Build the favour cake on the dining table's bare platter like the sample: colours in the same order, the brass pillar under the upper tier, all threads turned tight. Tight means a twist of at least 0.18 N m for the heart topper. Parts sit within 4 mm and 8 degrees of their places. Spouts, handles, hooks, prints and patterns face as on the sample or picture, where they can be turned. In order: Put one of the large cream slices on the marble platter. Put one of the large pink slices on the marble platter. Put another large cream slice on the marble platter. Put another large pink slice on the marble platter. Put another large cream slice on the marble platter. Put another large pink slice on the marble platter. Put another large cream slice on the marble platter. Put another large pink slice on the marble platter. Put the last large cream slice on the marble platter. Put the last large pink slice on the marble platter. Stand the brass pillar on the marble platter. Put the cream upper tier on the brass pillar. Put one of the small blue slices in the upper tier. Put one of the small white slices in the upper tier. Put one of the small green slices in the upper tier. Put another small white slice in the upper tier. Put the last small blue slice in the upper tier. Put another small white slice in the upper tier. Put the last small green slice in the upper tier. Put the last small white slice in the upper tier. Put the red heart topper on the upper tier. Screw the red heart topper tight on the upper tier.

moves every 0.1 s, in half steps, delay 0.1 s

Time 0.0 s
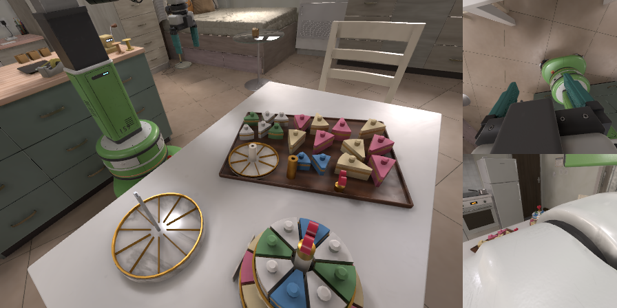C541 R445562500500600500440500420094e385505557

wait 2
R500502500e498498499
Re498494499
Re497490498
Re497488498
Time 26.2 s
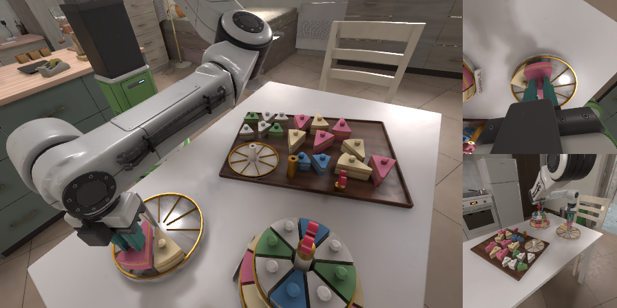C541 R441596300500600501400500506016e499528358

R500530500
R499518502
R499510502498500499510
hold
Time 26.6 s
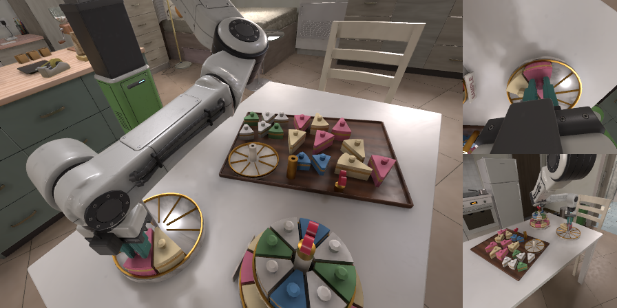C541 R441603300500600500400500506016e497530358

R500500500500500500500
hold
hold
hold
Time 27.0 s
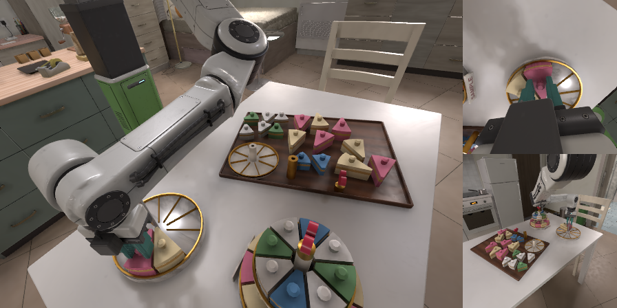C541 R441603300500600500400500506026e497530358

R500488500
R500474500
R501452498
R503432502
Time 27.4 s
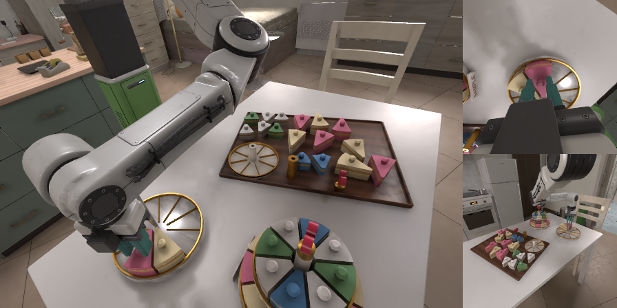C541 R441598300500600500400500506026e499528358

R513416513e532462499
R527414525500500500508e546460511
R550438545500502500500e561476535
R569466562e573494560
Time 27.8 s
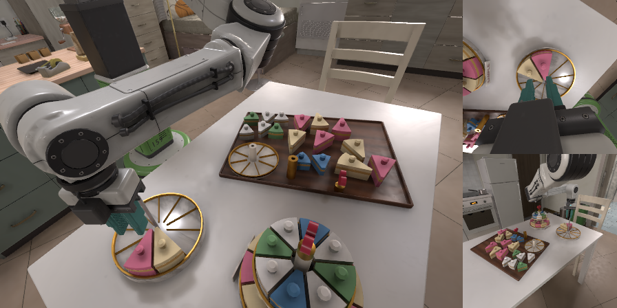C541 R447581305500600499400500506026e508521361

R580490574e575502576
R582502576502502501500e573506586
R580508574e566504589
R581512573501502498500
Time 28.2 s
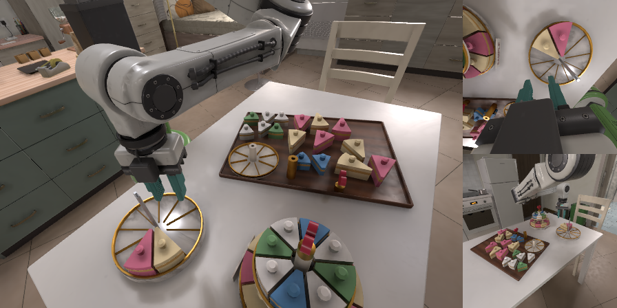C541 R462581319500600500400500507034e520522374

R581512573501504498500
R580512574
R581510573e544492604
R581510573500502500500e539486605
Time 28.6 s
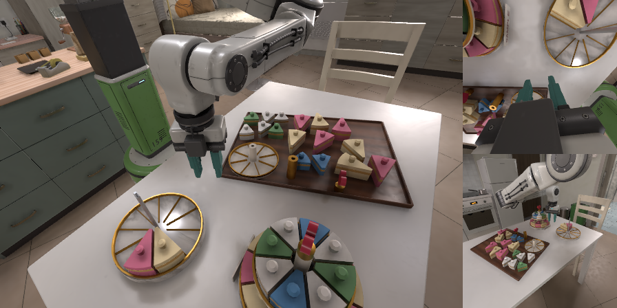C541 R482583336500600499400500509034e534522400

R581510573e532484607
R580510574502502501500
R581510573503502499500
R583510574501502498500
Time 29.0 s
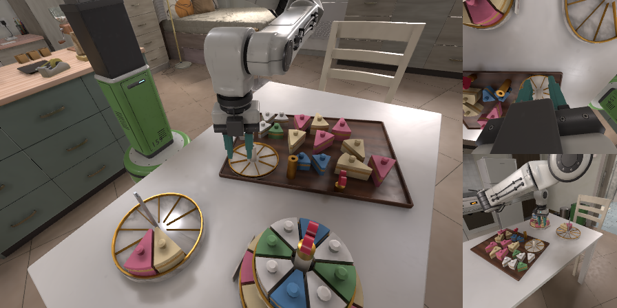C541 R499586352500600500401500511034e539519424

R581510573500502500500
R580510574500502500500e498472602
R581510573e494468592
R581510573500502500500
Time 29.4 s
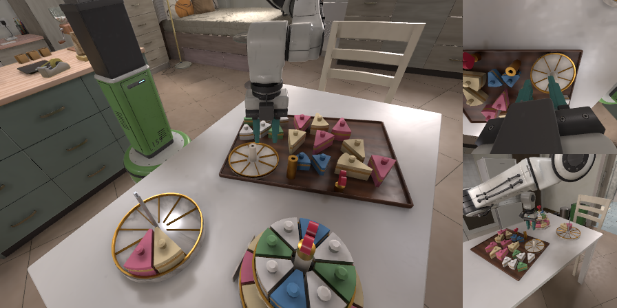C541 R514588366500600500401500512034e539515441

R581510573500502500500
R581510573500502500500
R581510573501502498500
R581512573501502498500e479478561
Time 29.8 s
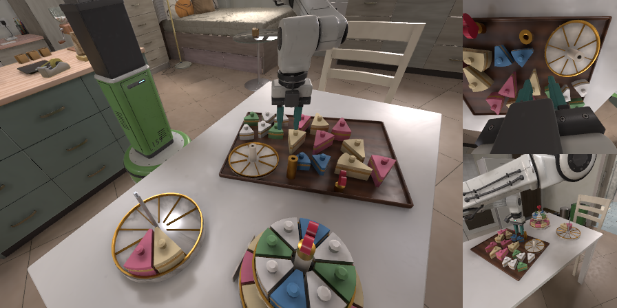C541 R534590383500600500401500514034e535509463

R581510573500502500500e478480555
R581510573500502500500e478486548
R581512573500502500500e480488542
R580514572500502500500
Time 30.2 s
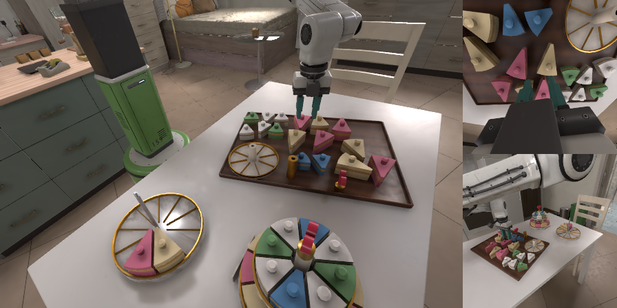C541 R549592397500600500401500515034e531507471

R571516563
R557520552501502498500
R537520534
R520516518
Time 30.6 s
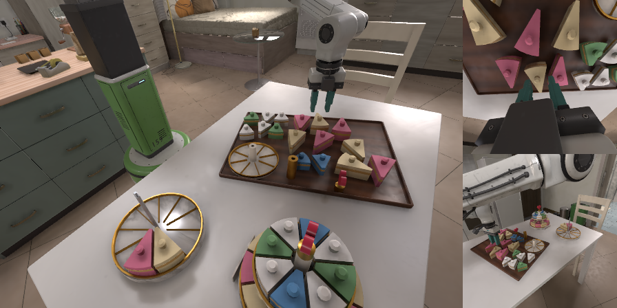C541 R563597410500600500401500516034e527507477

R507510507
hold
hold
hold
hold
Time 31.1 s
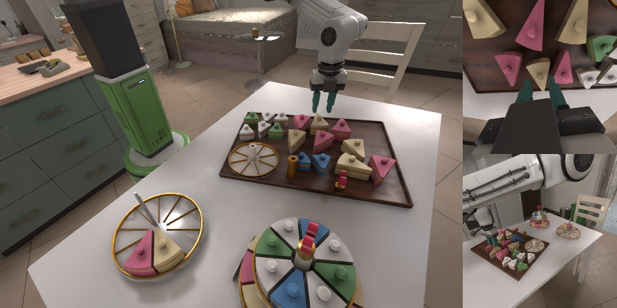C541 R564598411500600500401500516034e527508477

R500512500
R500526500
R498536499
R500536500500500500479e501514491
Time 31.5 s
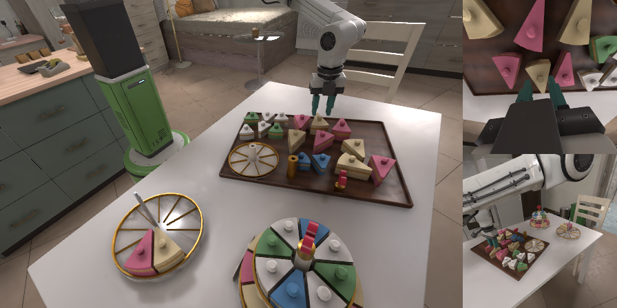C541 R564602411500600500401500516034e527510477

R498526499
R501512498
R500504500
hold
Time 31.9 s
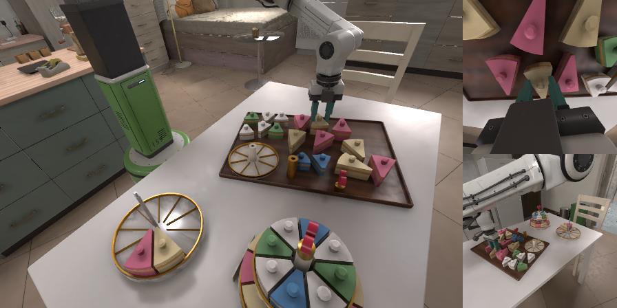C541 R565607410500600500401500516033e527512475

hold
hold
R500498500500500500495
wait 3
R500488500
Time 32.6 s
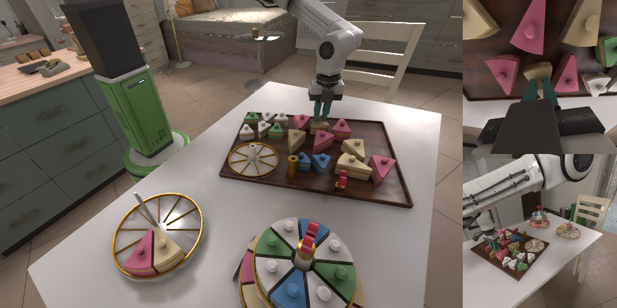C541 R565607411500600500401500516016e527512475

R498474499
R498450499
R496432495
R477422477500504500500
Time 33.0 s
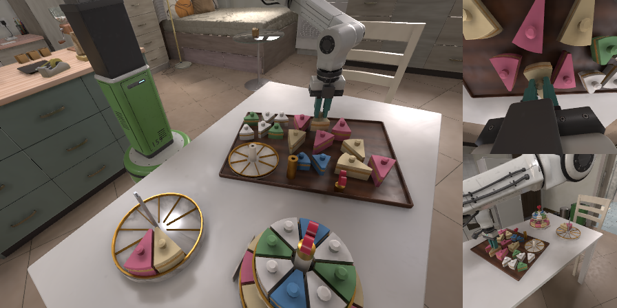C541 R564601410500600500401500516016e527509476

R453428455499506502500e513456499
R436448437500508500500
R429468427500508500500
R423484421500508500500
